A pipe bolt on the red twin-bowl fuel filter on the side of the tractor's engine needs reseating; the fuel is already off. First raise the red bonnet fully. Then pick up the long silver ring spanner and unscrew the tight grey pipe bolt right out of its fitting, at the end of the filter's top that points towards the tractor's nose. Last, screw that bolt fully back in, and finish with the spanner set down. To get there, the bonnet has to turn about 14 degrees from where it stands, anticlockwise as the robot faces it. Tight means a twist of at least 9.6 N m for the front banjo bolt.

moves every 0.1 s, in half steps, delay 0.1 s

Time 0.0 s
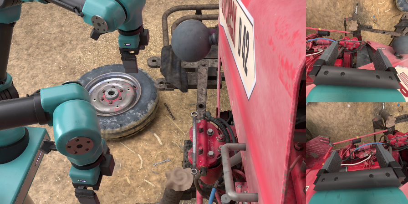C547 R453679359500600500518500598094 L472679462500600500518500598094

hold
R512502500502502494500
R532508498504508484495
R556512495506514472500
R578514495509518462495
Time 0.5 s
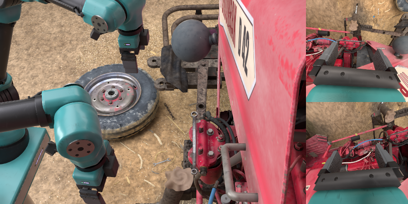C547 R458680359508600502522496597089 L472679462500600500518500598094

R590512493513520454500
R592506489513520452497
R588496489515518452500
R586492487517518452496
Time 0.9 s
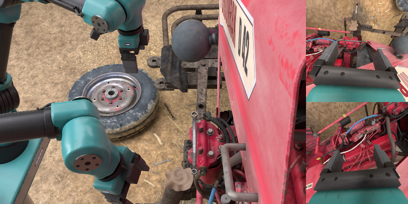C547 R477682357540591507532479592081 L472679462500600500518500598094

R580484485517518452500
R574478485517516452497
R570472483519516450500
R566468481521514450496
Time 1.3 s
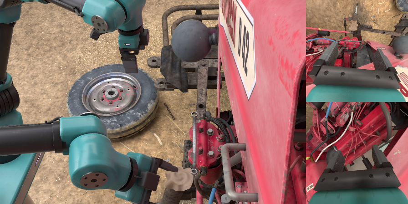C547 R494678354570571511531456584074 L472679462500600500518500598094

R558462479523512452500
R550458479523510452497
R542454479523510452500
R534452478523508452496
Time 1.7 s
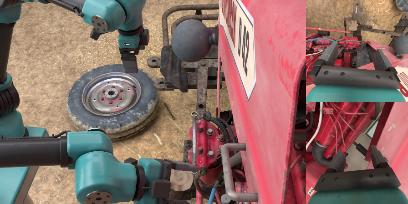C547 R506670350591540513519433572067 L472679462500600500518500598094

R526448476523504452500
R518448474523502452497
R508448476523500452500
R500446476523500450496
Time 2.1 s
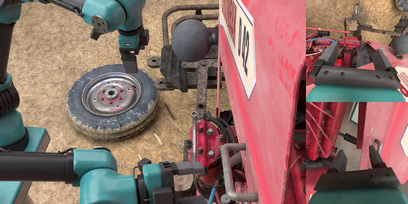C547 R511659345599504514495419559060 L472679462500600500518500598094

R492448472523498450500
R484450474523494450500
R478458476519494458500
R480470482514494468500
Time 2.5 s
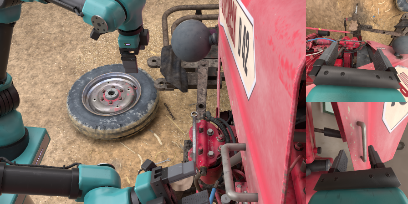C547 R509648339593467514464418544056 L472679462500600500518500598094

R486482488510496478500
hold
R498496500
hold
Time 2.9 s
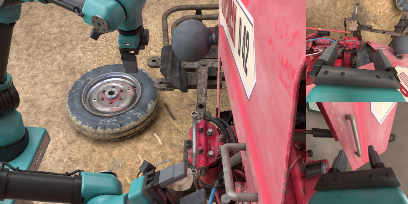C547 R506645337588454513453421539056 L472679462500600500518500598094

R500500500500500500493
R514494502
R534484506500500500492
R554474509
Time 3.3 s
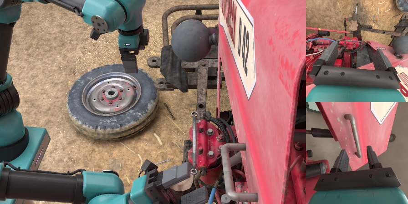C547 R508643337588454513453421539045 L472679462500600500518500598094

R564468509500502500494
R562468509
R552474507500500500494
R538480505
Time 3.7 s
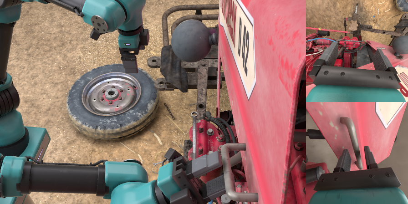C547 R521637339588454513453421539034 L472679462500600500518500598094

R524486504
R512492502
hold
hold
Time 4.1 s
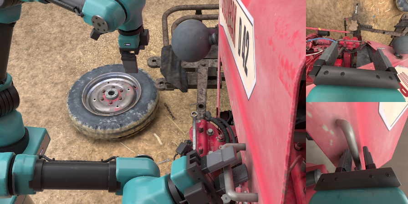C547 R526634340588454513453421539032 L472679462500600500518500598094

R500500500500500500468
hold
hold
hold
hold
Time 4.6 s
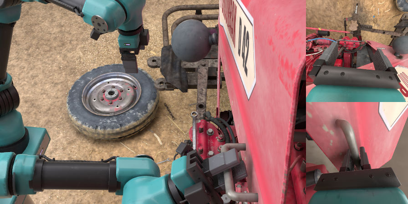C547 R526634340588454513453421539014 L472679462500600500518500598094

hold
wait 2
R502490510496500500500
R502476526494500500500
R505456548490502500500
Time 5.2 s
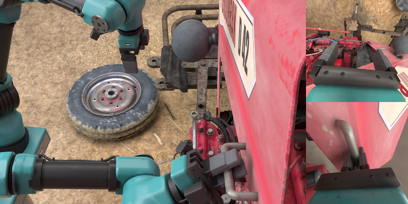C547 R526634341588455513453421539014 L472679462500600500518500598094

R505442564488502500500
R505440568488500500500
R505444568488500500500
R505446566488500500500
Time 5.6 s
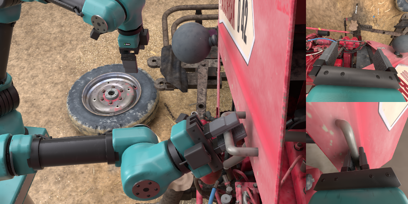C547 R527622354588456517454423545014 L472679462500600500518500598094

R505448568488500500500
R505450568488500500500
R505452568488500500500
R505454568490500500500
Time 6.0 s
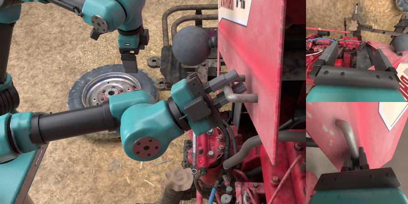C547 R528610369589459520454427551014 L472679462500600500518500598094

R505458564490502500500
R505468552492502498500
R503478538494500498500
R502488520
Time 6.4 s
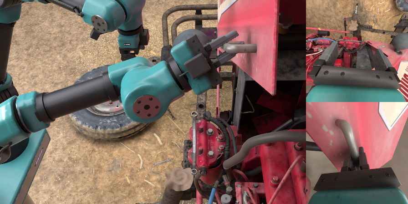C547 R530601384589461523455431556014 L472679462500600500518500598094

R500494510498502498500 L500500500
R500500500
hold
L500500500
R500500498
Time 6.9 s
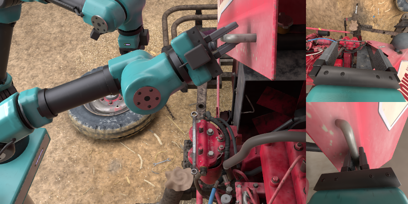C547 R530600386589460523454431557014 L472679462500600500518500598094

hold
hold
R500500500500500500500
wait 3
R500500500500500500528
hold
hold
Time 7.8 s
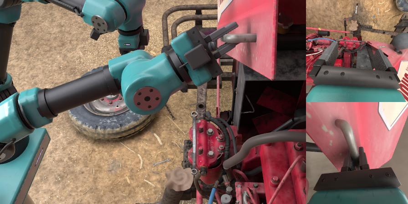C547 R530600386589460523454431556018 L472679462500600500518500598094

hold
hold
hold
hold
R482494492502500498500
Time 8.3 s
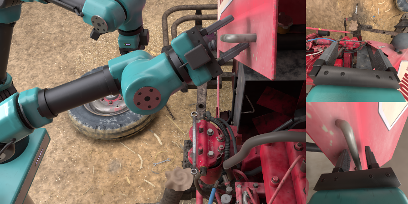C547 R530600386589460524454431556042 L472679462500600500518500598094

R458488483506498494500
R438506479504498496500
R438544485496502504503
R462576505484504512500
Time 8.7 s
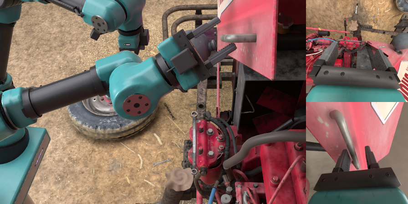C547 R522600383588458523452431554042 L472679462500600500518500598094

R500602530474502518500
R519620542466500522500
R517620542464500525500 L500500500500500500497
R513622540464500527500 L508506502494506498500
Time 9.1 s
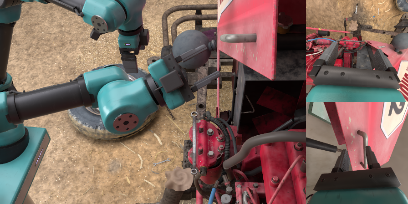C547 R519620387592472528461437567045 L472679462500600500518500598094

R509622540464498529500 L516514502488512496492
R503622538462496531500 L526524506480520494500
R496624534460494531500 L536532509472526490494
R488624532460490533500 L542536513470528486500
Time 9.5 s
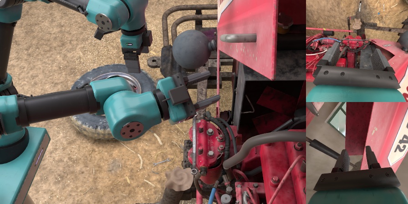C547 R520647396595500533472450582045 L475682463502600491527508596085

R482624532460488533500 L544536515470530482494
R478610524464490529500 L540532517474526482500
R478594520468490524500 L534528520480522482500
R476584516472488522500 L530526520482520484495
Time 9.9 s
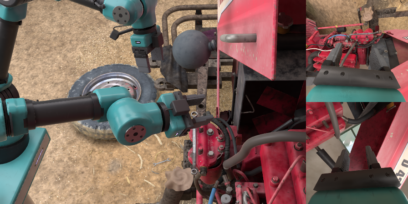C547 R517672402588531535474469592045 L484690466509595469547523585073

R470590518468486526500 L536534527482522480500
R462598517464482531500 L542542533480524474494
R458602515462478531500 L545550541480526470500
R454600511462476531500 L545556547482526468494
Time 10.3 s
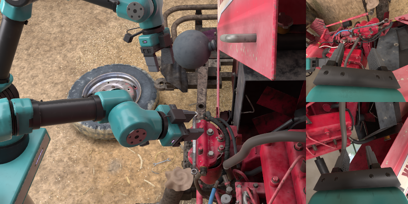C547 R511692405576555534468486594045 L492697472516587454565526572062

R454590507462472529500 L543562549484524468500
R456578505462470529500 L539564547486524468494
R462572505464470527500 L535572548488524468500
R468568506466468524500 L533578546490522468495
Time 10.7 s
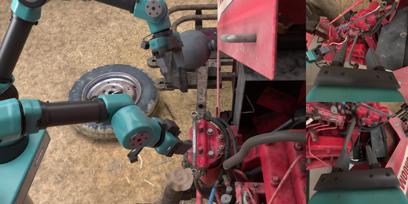C547 R501712407556578529450504587045 L501710482525575439582517555050

R478564508468464524500 L529580540490520470500
R488560510468462524500 L528582534490518470494
R500560514470460524500 L540584527490520470500
R510558518472460524500 L554576517488524472494
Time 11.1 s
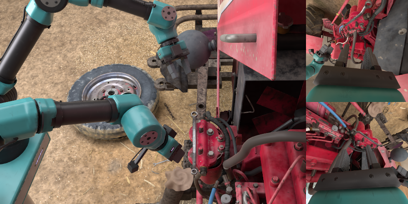C547 R495726409534592519428512568045 L508728491531563429591501541039

R524558524474460522500 L562564507486528474500
R536558531478458522500 L566554501482530474495
R549558535480456520500 L560548495480530476500
R559556539482456518500 L550546493482530478497
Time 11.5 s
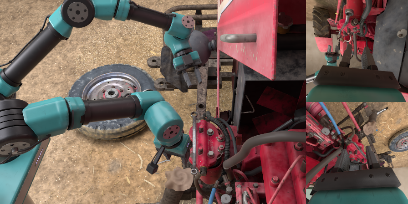C547 R500738414512599509409508540045 L521742493527549417596485523028

R557548539488462512500 L534538492484526480500
R546540533492470508500 L520534494486522486500
R530522522496482504500 L510518494492514490500
R514510510498492502500 L504510496
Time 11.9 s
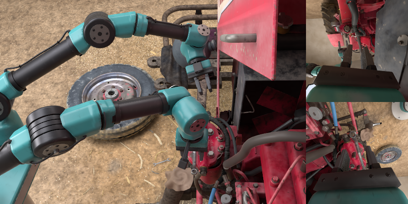C547 R511749422501600501401501512045 L529751492515535408596473506025

hold
hold
R498502500500500498481
R494518498
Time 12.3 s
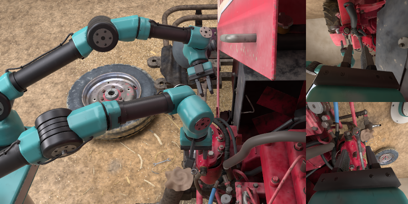C547 R513750423500600500400500508045 L529752491514534407596471504025

R492532498500500500475
R494540498
R498540500
R498536500
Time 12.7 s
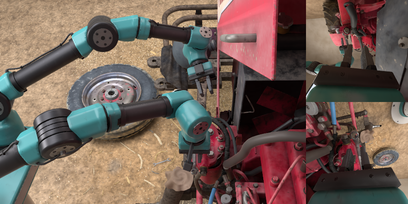C547 R512756423500600500400500508018 L529752491514534407596471504025

R498530500
R500522498
R500520500
R496514500
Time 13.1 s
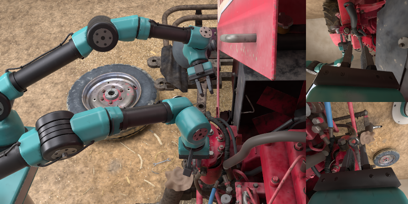C547 R512762423500600500400500508018 L529752491514534407596471504025

R492518500
R494522500
R498518500
R500512500
